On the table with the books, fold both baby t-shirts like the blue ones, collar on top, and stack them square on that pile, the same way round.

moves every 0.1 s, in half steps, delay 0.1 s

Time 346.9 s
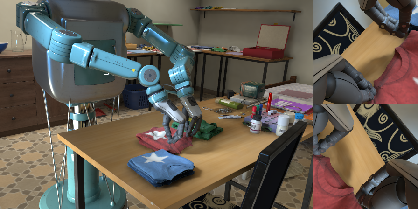C516 R516592479490599504592511461000t514548621i522552626m504549623e429521487 L535596507494600507438491578000t514453623i522450626m507451626e533537596

R493474505499500497500 L493472505
R492476507t504517491i498481491m501495497 L493470505498502499500t501498499i499503498m497501498
R491476509499500497500t502509495i499487495m500498499 L493470505
R487474507t501501498i500492497m499501500 L491470509499502497500t501494497i499506497m498502498
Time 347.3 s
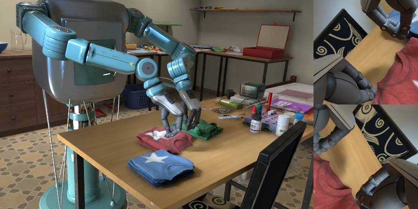C516 R514587480491600504592509461000t515548621i521553626m505549623e426518483 L533590509494600506438492578000t514454623i522448626m504450625e535535597

R484472510499500497500t500494501i500498500m499504502 L486468511t502488494i499511495m500504497
R479472514499500497500t499494501i499499500 L479466514498500499500t502493496i499508497m500503498
R476468517500500496500e473476478 L477464515498500499500t501502500i499502500m499500500
R472468520500500496500 L475464519497502496500i499501500
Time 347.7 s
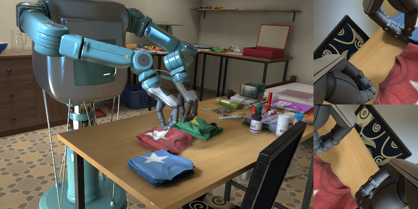C516 R510580483494600503592507461000t514542622i522551626m504553625e420514479 L530583511496600504439494579000t514453622i523449626m503450625e536534600

R470470521497500496500t501505498i499495498m500498499 L472464520t500501500
R470474521t502517493i498488494m501494497 L470468519498502499500
R470476519499500497500t504526487i498482491m501491495 L472472520498500499500t501500500
R470478521t503517492i498489494m501494497 L471476521498500499500e507490508
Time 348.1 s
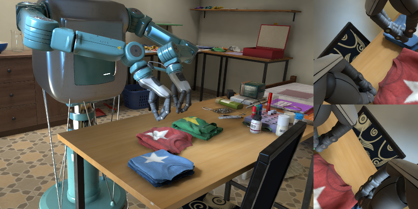C516 R504574487497600501592504461000t513546620i522548624m504551624e414511475 L524576515498600502439497580000t513456623i522451625m503450625e538533602

R469482522499498497500t502506497i500495498m500497499 L469478522498502499500t501499499i501499500
R465484525499498497500t502498500i502500500m500499500 L466478523
R464486527t501494502i499504502m500501501 L465482525t501499499
R462486526499498497500 L465482525498500499500
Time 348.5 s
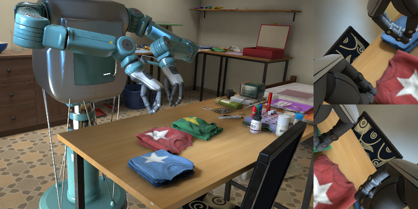C516 R497571492499600501592501462000t513544621i523550625m504552625e409510472 L517571520498600501440498580000t513457622i523451625m503450625e539531603

R465486525m500501500 L466484523
R469488522e481492493 L470486521498502499500t500499500i500498501
R473490518500500500500t501510496i499492497m500496498e486488493 L473488518
R480494513t503521490i497484492m501492496 L480492513
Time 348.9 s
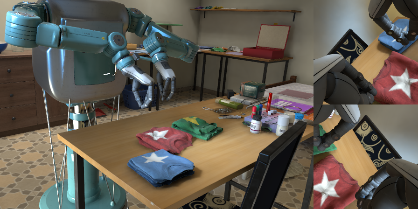C516 R490568497500600500593500462000t514542621i522550626m504552625e404508471 L510568525499600500441500581000t513457622i523450626m503450625e539532604

R488496510t504524487i498483491m501491495 L487496507i501499500
R496498504500498500500t503515493i499490495m500495497 L494498504
R497500501t503506497i502496498m500498498
R500500500500500500500t502498500i503501501m500500501
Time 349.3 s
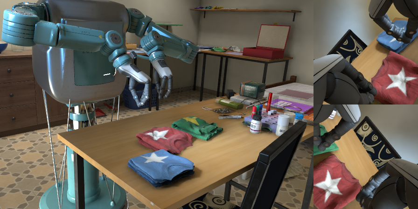C516 R489567498500600500593500463000t512547620i522547624m503551624e403508470 L509568526499600500441500581000t513457622i523451625m503450625e539532604

Rt500493502i500505503m500501501 Lm501501500
R500500500
hold
R501502498t501503499i499497499m500499499 L501500498t500499499
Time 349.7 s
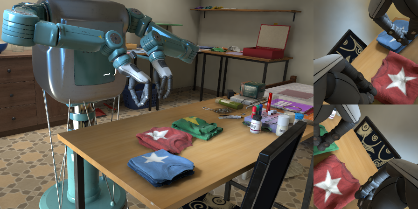C516 R489567498500600500593500463000t513541621i523550626m503552625e403508470 L509568526499600500441500581000t513457623i523451625m504450626e538532604

R504504496t503514495i498491496m501495497 L504502496i500497501
R510504494t503518494i498490496m501494497 L510504494t500499499i501497501
R519508489t502509497i499496497m501498498 L518508487501498498500t500502500i501495501m500498500
R526512484t501495501i499505500m500504500 L525512481501496498500t500506501i501493501m500496500
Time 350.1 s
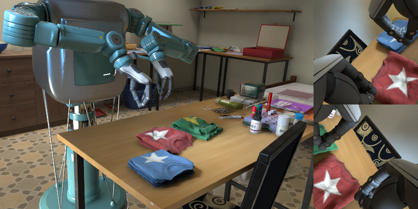C516 R491569497500600500593500463000t513546620i524548625m504551624e404509471 L511569524500600500440500580000t513457622i523450626m504449626e538532603

R533516479t500486503i500513502m500509501 L530516477500496500500t499513501i501487502m500492499
R538516474t500488503i500510502m500506501 L536518473500496500500t500507501i501489502m500495500e501496498
R545520473t500486502i500512501m500509501 L540520469500496500500t501508501i500489500m500492500e498496495
R546524470500498500500t501495501i499505500m500504500 L544522466498496499500t501502501i499494499m500496501e497500492
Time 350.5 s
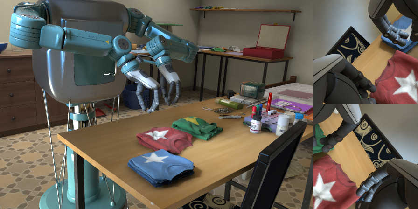C516 R499572492500600500593500463012t513533623i523560626m504560625e409510473 L518572519500600501438499578010t513467623i524441628m504442625e538532602

R546526470t501492501i499508500m500508500 L545526464498494499500t501506500i499492498m500492500e496504489
R549528469t501497501i499503500m500503500 L545528464500494500500t501501500i499497499m500498500
R549528469t501493500i499507499m500508500 L545528464500494500500t501506501i499493500m500493500
R546530470t500498500i499502499m500502500 L544530466t501503501i499497500m500497500
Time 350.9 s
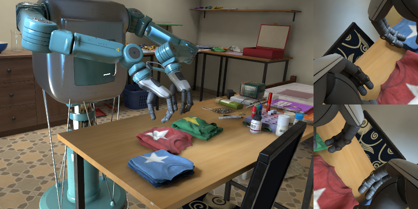C516 R509578485500600500593500464025t515527624i522567626m504566625e417514477 L527578511500600501435499576021t514471624i522435626m504436625e537533599

R544530470t501494500i499506499m500507500 L540530469498496499500t501508501i499492500m500492500
R540530473t500498501i499503500m500502500e536514527 L538530472498496499500t501501500i499499499m500498500
R533530479t500492500i500508500m500508500e532512525 L532530476498496499500t501506500i500495500m500494500
R529530483t500497500i500503500m500503500 L526530479500496500500t500501500i500499500m500499500
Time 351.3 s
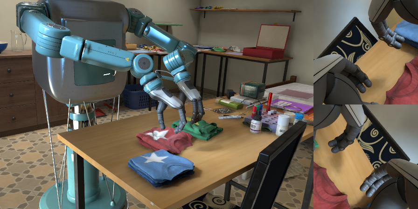C516 R517584480500600500593500464036t515522624i521573625m504572625e424517482 L536585505500600500433500574031t515476624i521430626m504430626e535534595

R520530487498498499500t500494500i500505500m500506500 L516530486t500507500i500493500m500493500
R513528491m500503500 L511528492t500506500i500494500m500494500
R505530494 L504530496
R503532499 L501532498
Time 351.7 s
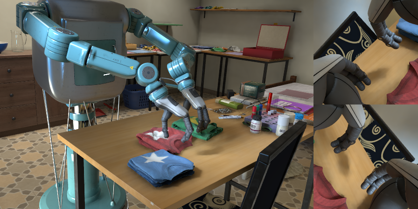C516 R520590478500600500593500465046t515516624i521577625m504578625e428520486 L538590503499600501432499573044t515482625i521424626m504423626e533536594

R500534500 L500534500
R500532500 L500532500
R500530500 L499530502
R500526500 L500528500e496504500
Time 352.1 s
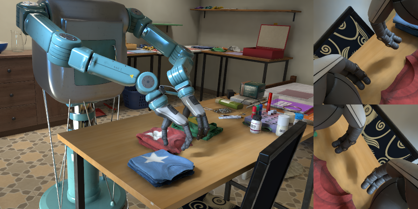C516 R520597478500600500593500465047t515516624i521577625m504578625e429524488 L538597503499600501432499573046t515484624i521423626m504422626e531539593

R499522502 L500522500
R500518500 L500516500
R500516500 L500516500
R500514500 L502514501
